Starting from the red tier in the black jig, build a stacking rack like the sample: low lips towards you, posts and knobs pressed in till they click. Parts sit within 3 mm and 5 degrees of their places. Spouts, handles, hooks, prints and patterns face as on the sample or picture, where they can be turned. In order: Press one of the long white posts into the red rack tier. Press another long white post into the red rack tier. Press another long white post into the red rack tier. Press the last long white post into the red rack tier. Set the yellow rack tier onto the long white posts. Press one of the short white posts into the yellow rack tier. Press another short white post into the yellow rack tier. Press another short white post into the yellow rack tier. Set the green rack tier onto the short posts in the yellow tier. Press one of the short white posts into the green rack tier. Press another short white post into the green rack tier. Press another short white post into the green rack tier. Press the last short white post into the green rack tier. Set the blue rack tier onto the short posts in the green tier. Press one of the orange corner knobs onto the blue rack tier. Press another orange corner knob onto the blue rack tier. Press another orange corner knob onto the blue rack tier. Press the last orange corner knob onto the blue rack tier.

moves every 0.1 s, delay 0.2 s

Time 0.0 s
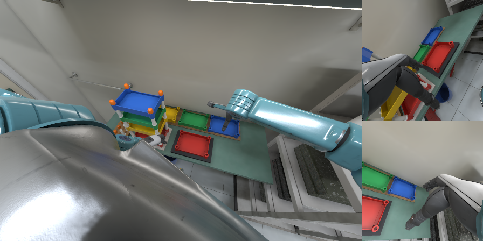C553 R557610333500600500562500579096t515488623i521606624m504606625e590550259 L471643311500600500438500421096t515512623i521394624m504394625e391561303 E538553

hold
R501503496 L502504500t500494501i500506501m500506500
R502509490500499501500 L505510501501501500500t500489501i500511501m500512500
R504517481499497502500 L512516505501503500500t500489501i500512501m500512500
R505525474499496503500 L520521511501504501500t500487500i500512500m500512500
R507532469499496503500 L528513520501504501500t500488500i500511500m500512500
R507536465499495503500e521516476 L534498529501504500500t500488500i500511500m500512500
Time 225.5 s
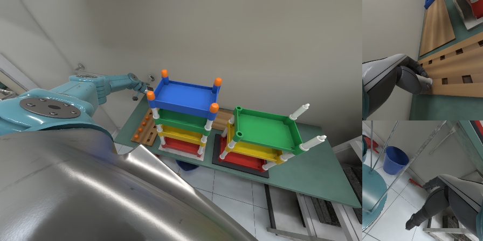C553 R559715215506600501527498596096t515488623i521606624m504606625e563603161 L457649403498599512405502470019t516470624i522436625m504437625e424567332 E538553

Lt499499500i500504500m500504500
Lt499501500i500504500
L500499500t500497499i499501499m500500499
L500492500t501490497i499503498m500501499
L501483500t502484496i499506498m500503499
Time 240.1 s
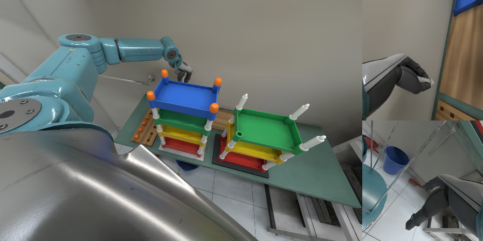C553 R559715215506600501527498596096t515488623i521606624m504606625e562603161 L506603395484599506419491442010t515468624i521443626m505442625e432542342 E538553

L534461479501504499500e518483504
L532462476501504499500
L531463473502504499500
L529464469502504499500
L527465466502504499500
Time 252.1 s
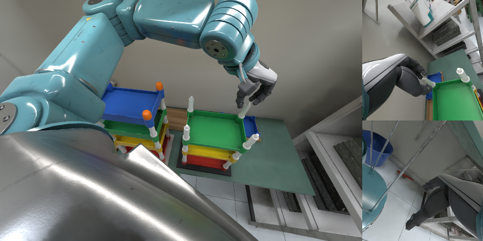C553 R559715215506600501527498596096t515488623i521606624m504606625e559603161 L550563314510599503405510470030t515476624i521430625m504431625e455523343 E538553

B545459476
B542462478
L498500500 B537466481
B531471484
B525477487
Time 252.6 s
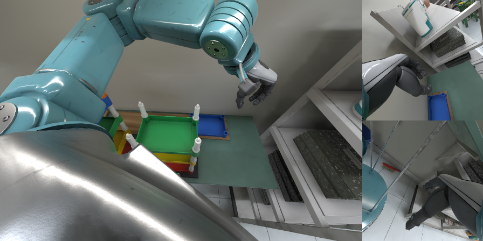C553 R559715215506600501527498596096t515488623i521606624m504606625e562603161 L550563314510599503405510470030t515476624i521430625m504431625e459523343 E538553

B518484490
B511491494
hold
hold
L498508503500501500500 B500500500
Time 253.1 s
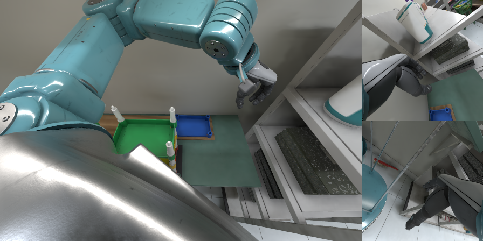C553 R559715215506600501527498596096t515488623i521606624m504606625e562603161 L550563314510599503405510470030t515476624i521430625m504431625e459523344 E538553

L500519507500502501500
L502531512500503502500
L500539515500503502500
L498546519500504503500
L498550522500505503500e490523502
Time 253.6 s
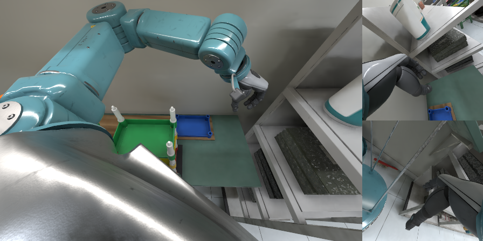C553 R559715215506600501527498596096t515488623i521606624m504606625e562603161 L550575318507600503404508473030t515476624i521430625m504431625e457530345 E538553

L498552523499505504500e491522501
L496551524499505504500e493520500
L495550525500506504500
L495550526500507505500
L495549528499507506500
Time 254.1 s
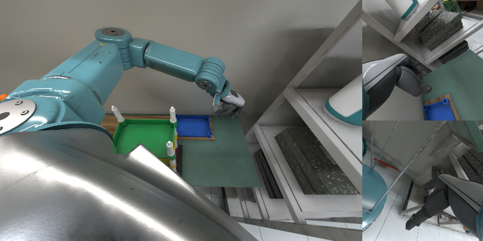C553 R559715215506600501527498596096t515488623i521606624m504606625e562603161 L548599329501600501402501482030t515476624i521430625m504431625e454540345 E538553

L495549530499507507500
L495548531499507507500
L496546531499507507500
L497542528500506507500
L498537524500505506500e520516494
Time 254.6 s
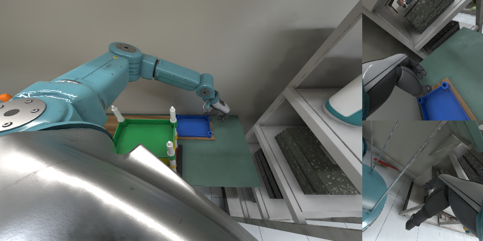C553 R559715215506600501527498596096t515488623i521606624m504606625e563603161 L545628346488599499401488496030t515476624i521430625m504431625e460551344 E538553

L498529516500504504500e516513495
L499521509
L500511504501501500500
hold
hold
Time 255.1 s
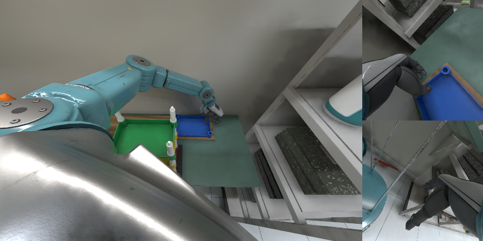C553 R559715215506600501527498596096t515488623i521606624m504606625e562603161 L543641354481598500402481502030t515476624i521430625m504431625e466558342 E538553

hold
hold
L501509501500502501500t500497500i500502500m500502500
L502519501500503501500t500495500i500504500m500504500
L502525500t500495500
L501523500t500495500i500504500m500504500
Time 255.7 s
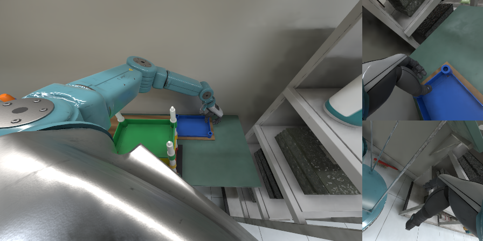C553 R559715215506600501527498596096t515488623i521606624m504606625e563603161 L544643354481598501402481503030t515475624i521431625m504431625e467559341 E538553

L500516500t500496500i500504500m500504500
L500508500t500496500i500504500m500504500
L500503500t500496500i500504500m500504500
Lt500496500i500504500m500504500
Lt500496500i500504500m500504500
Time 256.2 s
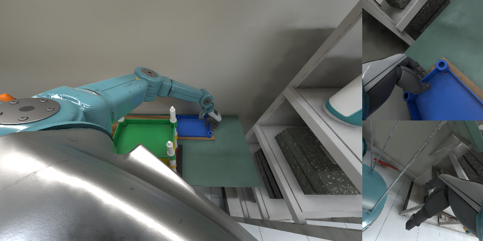C553 R559715215506600501527498596096t515488623i521606624m504606625e562603161 L544652354481598501402481504016t515468624i521437625m504438625e471565338 E538553

Lt500496500i500504500m500504500
Lt500496500i500505500m500504500
Lt500496500i500505500m500505500
Lt500495500i500505500m500505500
Lt500495500i500502500m500502500
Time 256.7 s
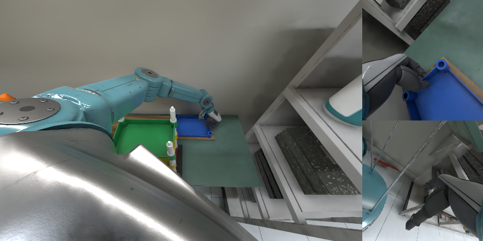C553 R559715215506600501527498596096t515488623i521606624m504606625e562603161 L544653354481598501402481504005t515463624i521443625m504443625e471566338 E538553

L500495500t502481492i499512495m501505497
L500489500t505463479i498524487m501512493
L500482501t508452464i497533478m501518489
L500478500t508453465i497532479
L501479500t508452465i497533479m501518490e496485506
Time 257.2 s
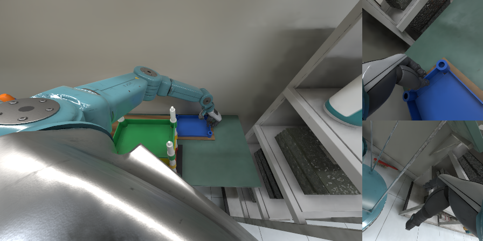C553 R559715215506600501527498596096t515488623i521606624m504606625e562603161 L544651354481598501402481504000t516459624i521447625m504446625e470564338 E538553

L501483500i497532480e498487504
L500490500
hold
L500499500500500501500
hold
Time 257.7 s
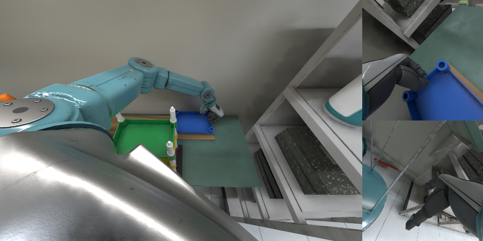C553 R559715215506600501527498596096t515488623i521606624m504606625e562603161 L544642354481598501402481504000t515459624i521448625m505447625e467559341 E538553

L501498499
L503492497500501501500
L506483493500502501500
L512473487500503501500
L516467481499504501500
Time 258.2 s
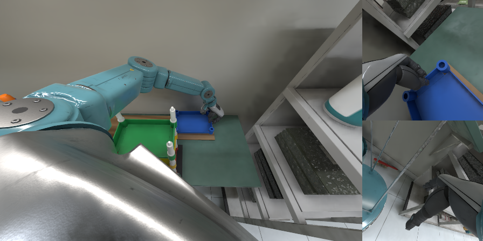C553 R559715215506600501527498596096t515488623i521606624m504606625e563603161 L545639353481598501402481505000t515459624i521448625m505447625e468557341 E538553

L521461476499505501500
L523458473500506501500e515477501
L524457470500507501500e517475499
L522457469499507501500e518477498
L522456468499507501500e518478496
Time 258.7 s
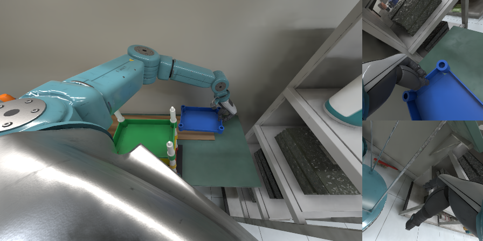C553 R559715215506600501527498596096t515488623i521606624m504606625e562603161 L555620342480598503403480514000t516459624i521448625m505447625e474546342 E538553

L520457468499506501500e518478495
L519456468500506501500e518477493
L518457467500506501500e517478492
L516456466500506500500e518477491
L515457466500506500500e518479490
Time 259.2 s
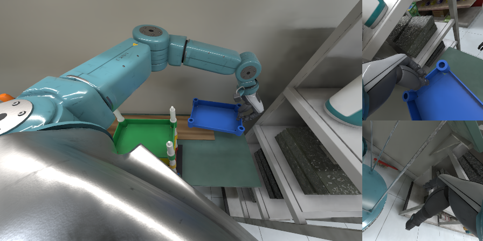C553 R559715215506600501527498596096t515488623i521606624m504606625e562603161 L565599327480598504405480525000t516459624i521448625m504447625e482537340 E538553

L515456466500506500500e518478488
L515457466500506500500e520477487
L514456466500506500500e521476483
L513457466500506500500e519477482
L512461469500505500500e517480482
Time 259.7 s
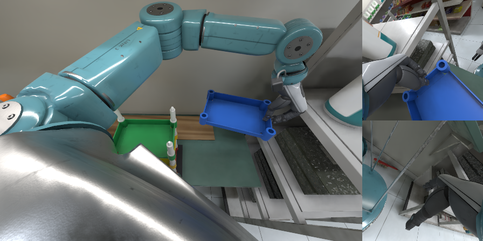C553 R559715215506600501527498596096t515488623i521606624m504606625e562604161 L574574307482598507409480536000t516459624i521448625m504447625e494523332 E538553

L511466473500504500500e516482482
L508475479500503500500
L505483485
L503491493500501501500
hold
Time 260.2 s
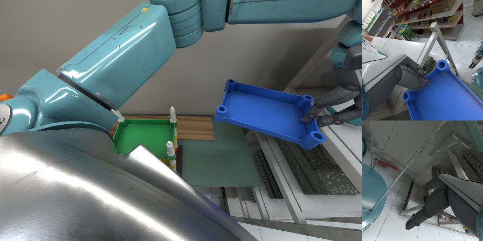C553 R559715215506600501527498596096t515488623i521606624m504606625e562603161 L579557293483598508412481543000t516459624i521448625m504447625e500515325 E538553

hold
L499500500501500500500
hold
hold
hold
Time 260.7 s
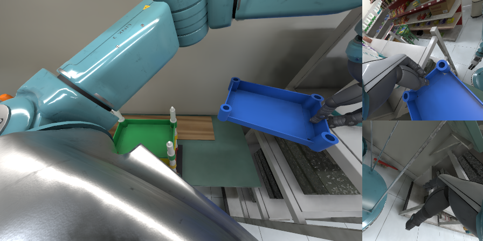C553 R559715215506600501527498596096t515488623i521606624m504606625e562603161 L580555291482598508412481544000t516459624i521448625m504447625e502514324 E538553

B499501506
B497504517
B494507529
B491509540
B489511550
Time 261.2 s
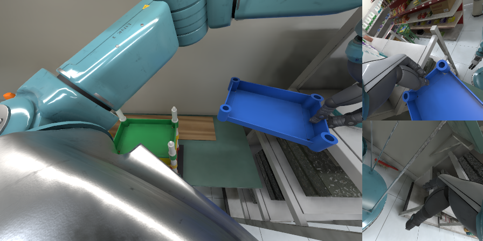C553 R559715215506600501527498596096t515488623i521606624m504606625e562603162 L580555291483598509412481544000t516459624i521448625m504447625e499514324 E538553

B487513559
B486515566
B485516571
B484516574
B484517575
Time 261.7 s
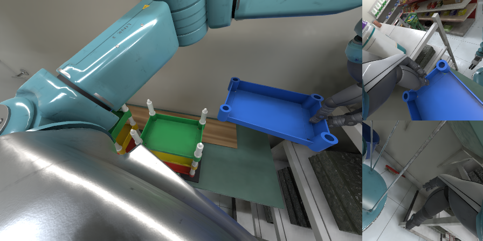C553 R559715215506600501527498596096t515488623i521606624m504606625e563603163 L580555291483598508412481544000t516459624i521448625m504447625e497514324 E538553

B484517574
B484516572
B485515568
B487513562
B489511554
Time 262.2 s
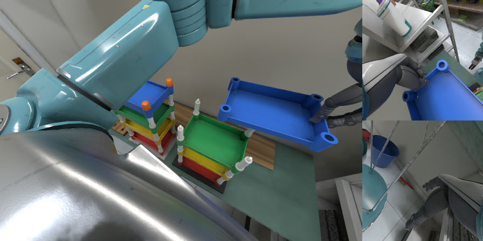C553 R559715215506600501527498596096t515488623i521606624m504606625e563603162 L580555291483598508412481544000t516459624i521448625m504447625e498514324 E538553

B491510544
B493508533
B495505522
B498502511
hold
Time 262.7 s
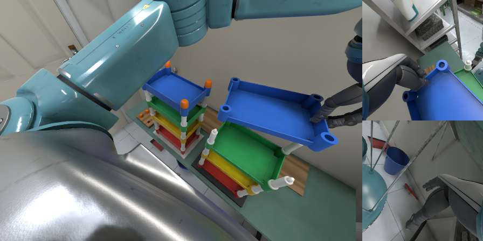C553 R559715215506600501527498596096t515488623i521606624m504606625e563603161 L580555291483598508412481544000t516459624i521448625m504447625e502514324 E538553

hold
hold
hold
L500499500
hold
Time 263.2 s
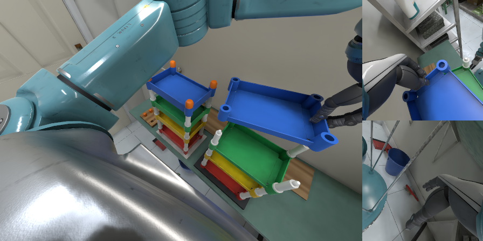C553 R559715215506600501527498596096t515488623i521606624m504606625e562603161 L580555291483598509412481544000t516459624i521448625m504447625e502514324 E538553

hold
hold
L500491499
L499484497500502500500
L494486491500506500500
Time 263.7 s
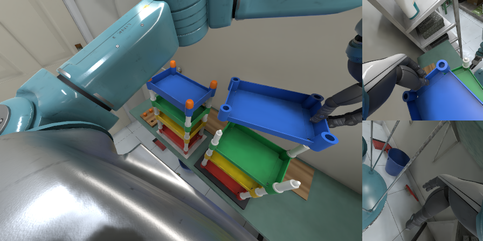C553 R559715215506600501527498596096t515488623i521606624m504606625e562603161 L580554291483598509412481544000t516459624i521448625m504447625e502513323 E538553

L486496484500509499500
L476510480500509500500
L470523479500509501500
L474530476501509502500e491509510
L485529474501510502500e502507501
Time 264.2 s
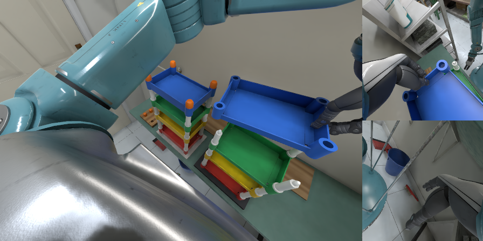C553 R559715215506600501527498596096t515488623i521606624m504606625e563603161 L571555283485598511419482556000t516459624i521448625m504447625e498514327 E538553

L506518476501509503500
L523507482502508503500
L525505489502505503500
L517507494501503502500
L507505498
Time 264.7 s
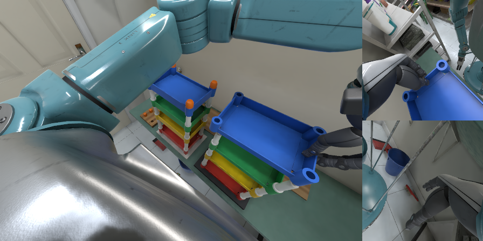C553 R559715215506600501527498596096t515488623i521606624m504606625e562603161 L574564273483597515429477566000t516459624i521448625m504447625e506518321 E538553

hold
hold
hold
hold
L500499500i497531481
hold
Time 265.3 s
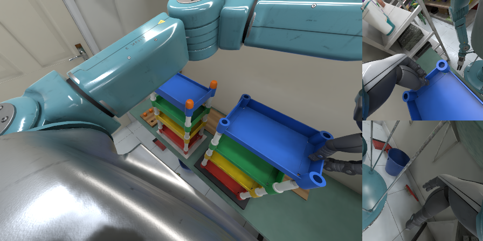C553 R559715215506600501527498596096t515488623i521606624m504606625e562603161 L576565272483597516430477567000t516459624i521448625m504447625e508519320 E538553

hold
L500499499
hold
L500499500
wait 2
L501501501501501500500
L501502501
L500502501500501500500
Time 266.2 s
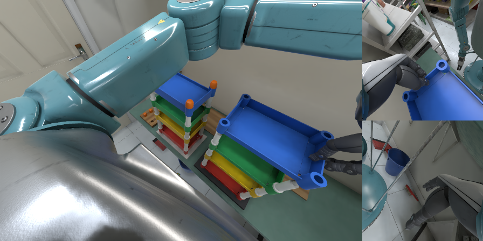C553 R559715215506600501527498596096t515488623i521606624m504606625e562603161 L576565272483597516430477567000t516459624i521448625m504447625e508519319 E538553

L500503500
L500505500
L500507500
L500508500
L500507500
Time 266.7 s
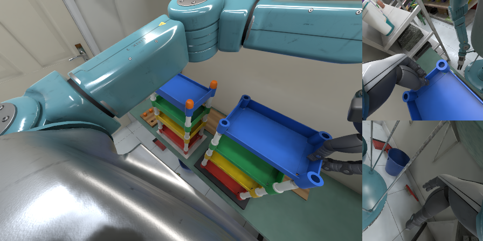C553 R559715215506600501527498596096t515488623i521606624m504606625e562603161 L577567273484597516430477568000t516459624i521448625m504447625e508521320 E538553

L500506500
L500504500
L500502500
hold
hold
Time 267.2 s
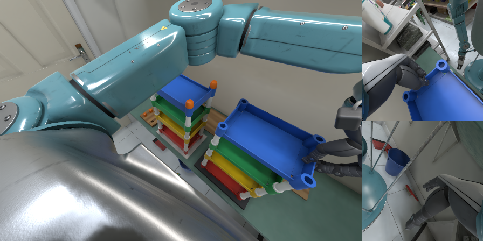C553 R559715215506600501527498596096t515488623i521606624m504606625e562603161 L577571273484597516430477568000t516459624i521448625m504447625e508522320 E538553

hold
hold
L500501500
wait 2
Lt503472486i498517492m500509495
Lt501500500i500501500m500501500
Lt500501500i499499500m500499500
Lt499501500i497498500m500498500
Lt499500499i499498500m500497500
Lt500501499i500497500m500497500
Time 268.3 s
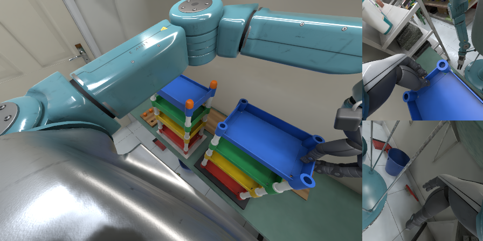C553 R559715215506600501527498596096t515488623i521606624m504606625e562604161 L577571273484597516430477568001t516462625i522446625m504447625e509522320 E538553

Lt500508499i500491499m500491500
Lt499515499i500484499m500486500
Lt499517500i500482500m500483500
Li500488501
hold
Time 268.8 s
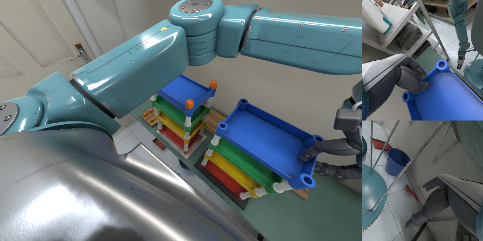C553 R559715215506600501527498596096t515488623i521606624m504606625e562603161 L577571273484597516430477568022t515472624i521434625m504435625e509522320 E538553

hold
hold
hold
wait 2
L500496500
L500490500
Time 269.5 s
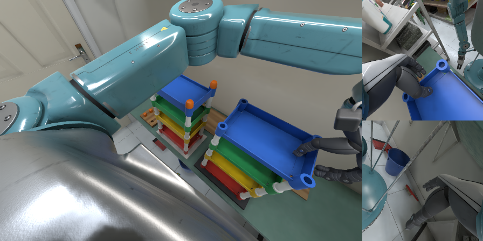C553 R559715215506600501527498596096t515488623i521606624m504606625e562603161 L577571273484597516430477568040t515481624i521426626m504426625e509522320 E538553

L500482500
L500475500e497485497
L497473507
L493476519499499500500
L488482533499498499500
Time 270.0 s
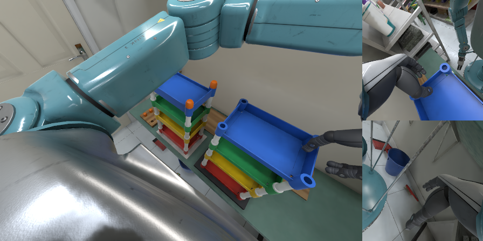C553 R559715215506600501527498596096t515488623i521606624m504606625e562603161 L576562273484597516430477568040t515481624i521426626m504426625e508518319 E538553

L484487545499498499500
L481491552499498500500e471501524
L481495554499497500500e469503523
L482500554499497500500e471505520
L482504554499497500500
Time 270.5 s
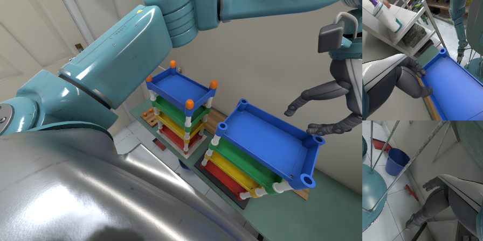C553 R559715215506600501527498596096t515488623i521606624m504606625e563604161 L569554294484598514428479566040t515481624i521426626m504426625e497517328 E538553

L482507554500496500500
L483510553500496500500
L482514552501497501500
L481517550501497501500
L479519548501497500500e478510509
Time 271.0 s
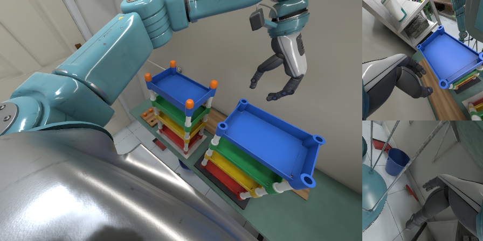C553 R559715215506600501527498596096t515488623i521606624m504606625e563603161 L558559326484598511423480561040t515481624i521426626m504426625e481523339 E538553

L477520548501497500500
L474520547501496501500
L473521545501496501500
L473519541501497501500
L475517536501498501500
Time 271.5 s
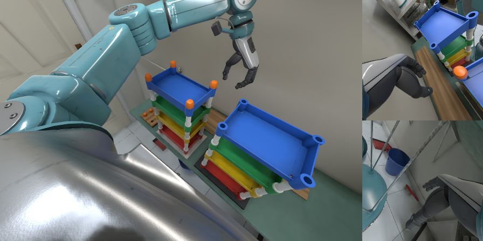C553 R559715215506600501527498596096t515488623i521606624m504606625e562604161 L545569351482598511420479556040t515481624i521426626m504426625e469530343 E538553

L479514529502498501500e487504502
L485512521e490502501
L491507513501499500500
hold
hold
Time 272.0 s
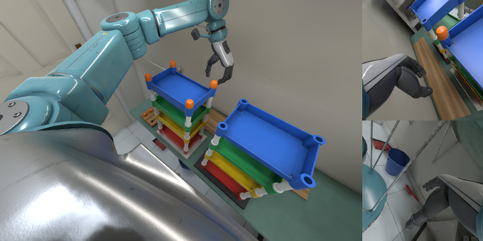C553 R559715215506600501527498596096t515488623i521606624m504606625e562603161 L536576364481597512418477553040t515481624i521426626m504426625e464532345 E538553

hold
hold
hold
B502504499
B508513496
B514522493
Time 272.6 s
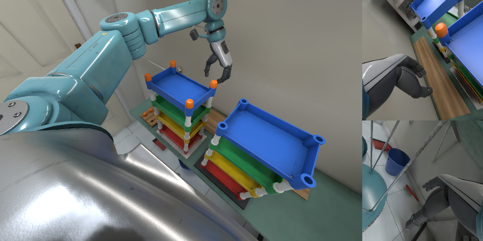C553 R559715215506600501527498596096t515488623i521606624m504606625e562603161 L535576365481597513418477553040t515481624i521426626m504426625e463532345 E538553

B515524493
B510516495
hold
hold
hold
